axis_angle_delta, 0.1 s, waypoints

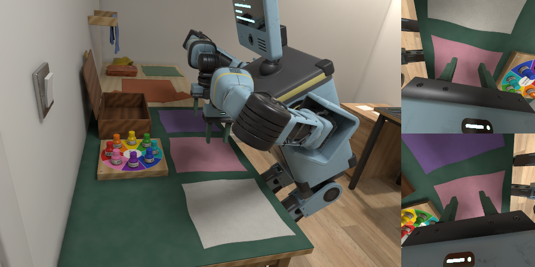R 344 -108 125, 0 0 -100, -100 -3 0, 50. L 339 118 124, 0 0 -100, 100 2 0, 50. Base. Camera 594 911 551, -22 -87 -44, -98 19 11

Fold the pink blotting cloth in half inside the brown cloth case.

right position: 0.0 0.0 -1.2; rotation: 0.03 0.08 1.00 0.5
left position: 0.0 0.0 -1.3
base: 0.0 0.1 0.0
